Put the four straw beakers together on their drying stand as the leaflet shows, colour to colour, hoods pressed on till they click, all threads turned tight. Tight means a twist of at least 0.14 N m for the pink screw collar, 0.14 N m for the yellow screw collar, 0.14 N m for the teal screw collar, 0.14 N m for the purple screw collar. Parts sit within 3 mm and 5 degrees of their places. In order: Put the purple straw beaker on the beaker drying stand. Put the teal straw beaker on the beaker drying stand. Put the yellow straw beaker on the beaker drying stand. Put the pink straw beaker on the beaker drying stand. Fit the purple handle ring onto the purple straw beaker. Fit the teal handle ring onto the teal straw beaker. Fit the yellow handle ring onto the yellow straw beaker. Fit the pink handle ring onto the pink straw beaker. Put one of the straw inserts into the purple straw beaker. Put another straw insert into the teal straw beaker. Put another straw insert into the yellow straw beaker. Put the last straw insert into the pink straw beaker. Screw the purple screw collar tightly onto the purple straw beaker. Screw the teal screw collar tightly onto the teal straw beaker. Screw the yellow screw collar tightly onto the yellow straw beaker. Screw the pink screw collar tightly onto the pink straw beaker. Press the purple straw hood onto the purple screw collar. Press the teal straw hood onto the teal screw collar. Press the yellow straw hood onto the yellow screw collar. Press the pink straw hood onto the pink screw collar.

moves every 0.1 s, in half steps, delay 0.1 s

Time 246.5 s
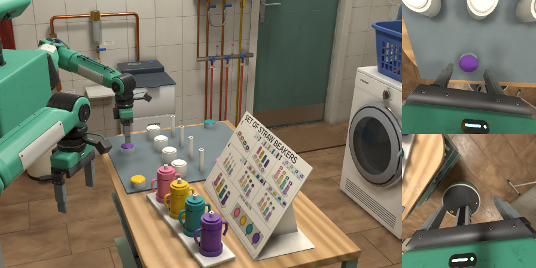C524 R431651497500600500471500404110e393611414 L430700683500600500525500403070e351629730

L497522499
L497536499
L500542500
L500540500e522484507
L499532498e524476507
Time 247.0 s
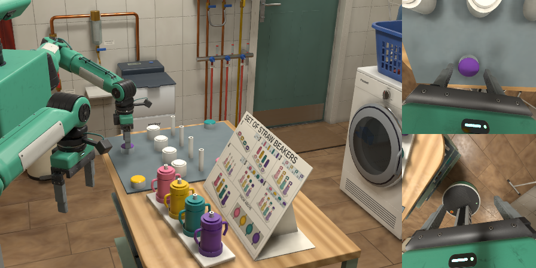C524 R431651497500600500471500404110e393611414 L430707683500600500525500403070e353628730

L497522499e522480504
L497514499e515486503
hold
L498502501
L500498500
